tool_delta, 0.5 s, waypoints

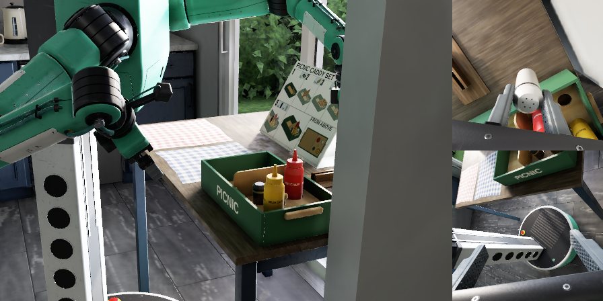R -155 338 961, 18 66 73, 55 55 -63, 110. L 312 413 1319, 6 100 -1, -29 1 -96, 35. Base. Camera 630, 0 33 94, 100 -1 0

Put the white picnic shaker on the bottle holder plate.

R500500500 L475556493497500543465 B500500500
